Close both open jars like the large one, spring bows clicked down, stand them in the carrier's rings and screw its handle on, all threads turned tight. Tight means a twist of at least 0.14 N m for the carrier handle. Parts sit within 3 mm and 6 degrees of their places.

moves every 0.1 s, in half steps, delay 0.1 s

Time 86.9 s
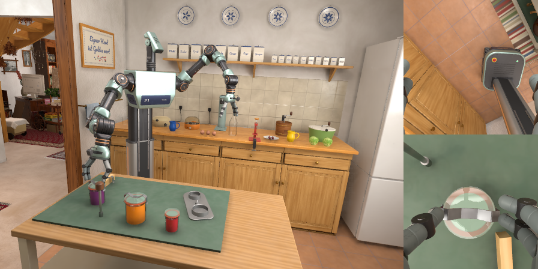C514 R388618504488596473403495522058t500462645i512537647m488537647e357574589 L550566671500600500424500435126t500575645i512426647m488426647e517462728

Rt500499500i500501500
R498504501m500503500
R498508501
R498510501
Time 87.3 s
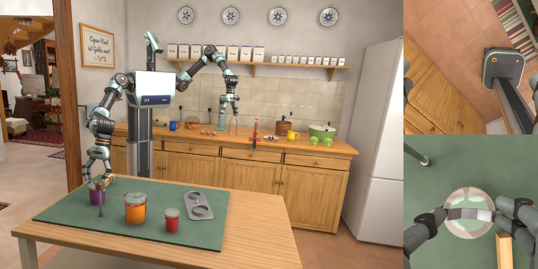C514 R388619504489596473403495522056t500463645i512536646m488536647e357575589 L550566671500600500424500435126t500575645i512426647m488426647e517462728

R498510501
R499512503
R498516504
R497518502
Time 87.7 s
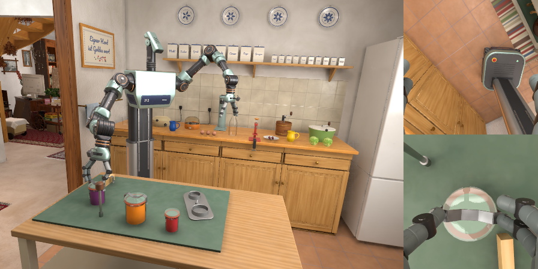C514 R388620504489595472403495522057t500463645i512536646m488537646e357575590 L550566671500600500424500435126t500575645i512426647m488426647e517462728

R497522502t500499501
R497526502
R497528502m500497501
R497530502
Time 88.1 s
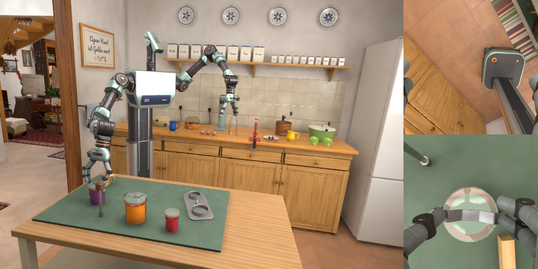C514 R388620504489595472403495522057t500463645i512536646m488538646e358575590 L551566672500600500424500435126t500575645i512426647m488426647e517462727

R495532503
Rt500498502m500495501
hold
hold
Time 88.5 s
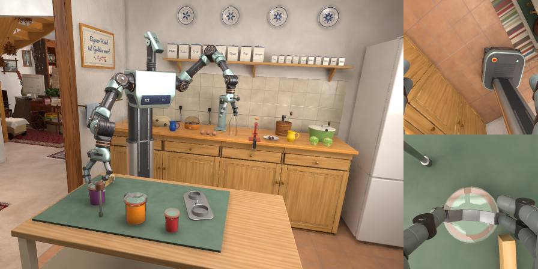C514 R389620504489595471403496522057t500464645i512536646m488539646e358575590 L551566672500600500424500435126t500575645i512426647m488426647e517462727

R494520502t500487501i500509500m500504501
R495508503t500480500i500514500m500510501
R494490509t500477500m500513501
R493470522501498502500t500485499m500513501
R488462547500496500500t500499500m500506500
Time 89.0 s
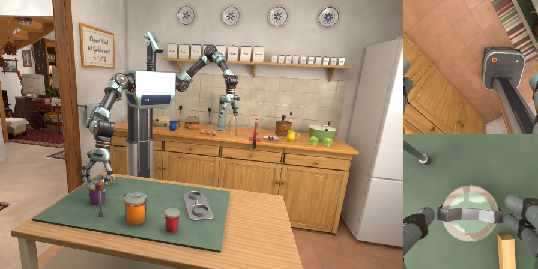C514 R388620505489596473403495522087t500444646i512548647m488548647e355575590 L551566671500600500424500435126t500575645i512426647m488426647e517462728

R486474575500494500500t500506500m500500499
R483492592500494500500
R482504597502492499500
R484516596503490498500
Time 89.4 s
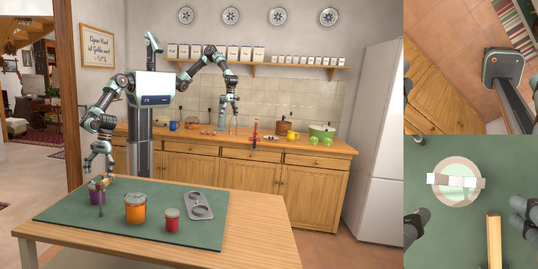C514 R386615518489595472402494519086t500447646i512550646m488551647e343575595 L550565671500600500424500435126t500575645i512426647m488426647e517462728

R485522595502488499500t500501500
R487528594503486501500
R489534593503486501500
R488534586502488499500
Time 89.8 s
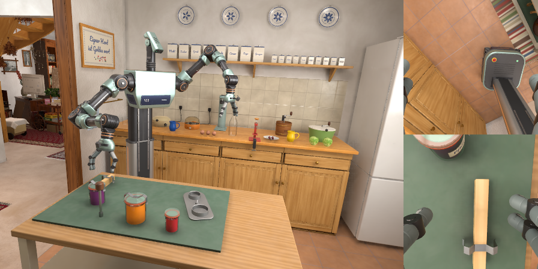C514 R383621540492596472401494509084t500449646i512550646m488550647e322569605 L550565671500600500424500435126t500575645i512426647m488426647e517462728

R489530576502492499500
R490522560
R492514542
R496506522
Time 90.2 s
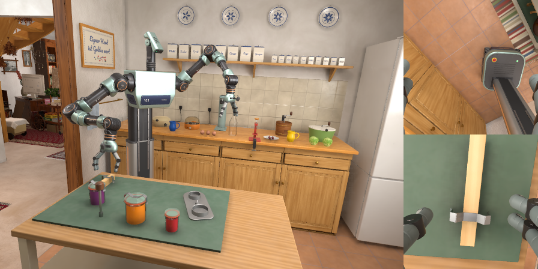C514 R381627555494596472400494504084t500449646i512550646m488550647e315565610 L550565671500600500424500435126t500575645i512426647m488426647e517462728

hold
hold
hold
R500516500499500498500
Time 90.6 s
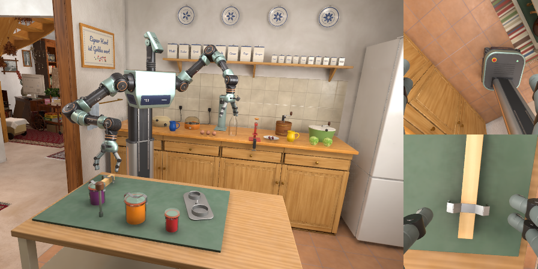C514 R381627556494596473400494504084t500449646i512550646m488550647e315565611 L550566671500600500424500435126t500575645i512426647m488426647e517462727

R503532498
R502542499499500498500
R500542500
R498536501
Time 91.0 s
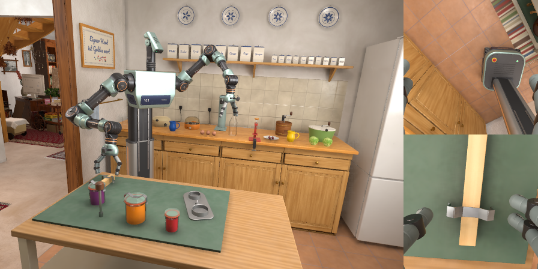C514 R382633556495596472400495504084t500449646i512550646m488550647e318571615 L550565671500600500424500435126t500575645i512426647m488426647e517462728

R498526501
R498514501
R498508501
hold
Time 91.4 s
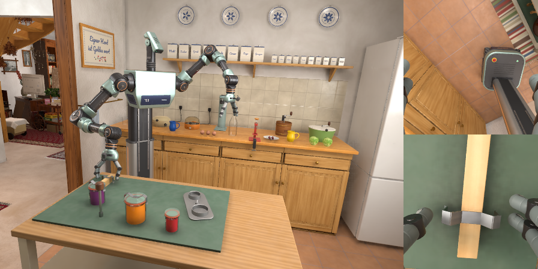C514 R382639556495596472400495504084t500449646i512550646m488550647e321577620 L550566671500600500424500435126t500575645i512426647m488426647e517462728

hold
hold
Rt500508500i500491500m500492500
Rt500512500i500487500m500488500
Rm500488500
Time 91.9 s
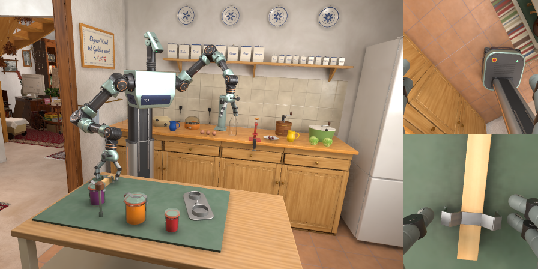C514 R382640556495596472400495504073t500454646i512544646m488545647e321577620 L550566671500600500424500435126t500575645i512426647m488426647e517462728

Rt500507500i500495500m500495500
Rt500504500i500495500m500495500
Rt500504500m500496500
Rt500501500i500498500m500498500
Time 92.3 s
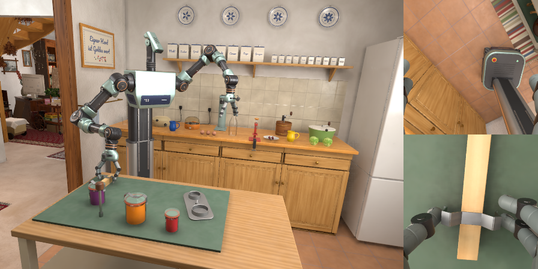C514 R382640556495596472400495504060t500461646i512537646m488539647e321577620 L550566671500600500424500435126t500575645i512426647m488426647e517462728

Rt500504499i500497500m500496500
Rt500508498i500496499m500494499
Ri500495499m500493499
R498494501t500509499i500494500m500490499
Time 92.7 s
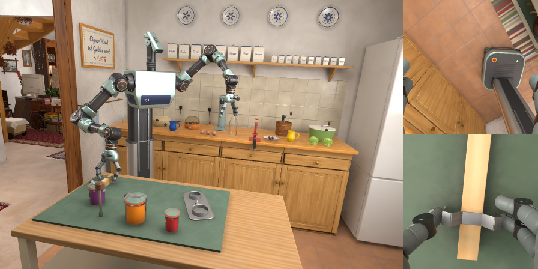C514 R381640556495596472400495504056t500463645i512533646m488538647e321577620 L550566671500600500424500435126t500575645i512426647m488426647e517462728

R499486503i500495500m500489499
R498472501
R498458501t500506499i500499500m500491499
R499448488500502500500t500504499i500502500m500492499
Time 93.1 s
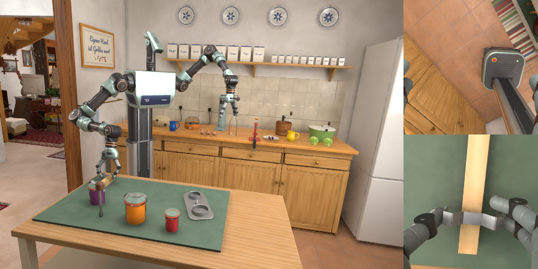C514 R382635556495596472400496504053t500464645i512528646m488539647e319573616 L550566671500600500424500435126t500575645i512426647m488426647e517462728

R500438464500508500500t500502500i500503500m500493499
R501436441500516500500t500502500i500504500m500494499
R501436424502520499500t500502500
R502442414502522499500t500504500m500493500
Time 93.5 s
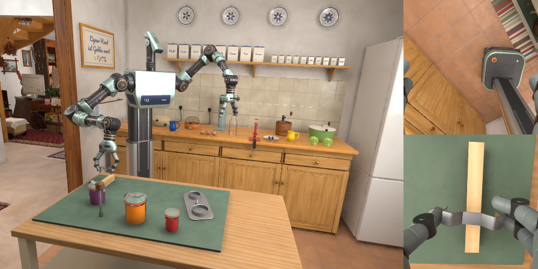C514 R382622545492596473401496513055t500462646i512532646m488538647e321567605 L550566671500600500424500435126t500575645i512426647m488426647e517462728

R503446408500524500500t500506499i500498500m500492499
R504454410498524501500t500509499i500497500m500490499
R504454407498524501500i500496500
R505460412498520501500t500508499i500498500m500491499
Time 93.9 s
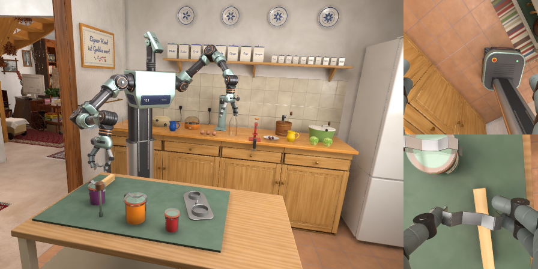C514 R383611525488596475405496531054t500463646i512530646m488538647e336572596 L550566671500600500424500435126t500575645i512426647m488426647e517462728

R504464417497516499500t500505499i500501500m500492499
R504470432497512499500t500504499m500493499
R502476450t500503500i500503501m500494500
R501484470t500502500
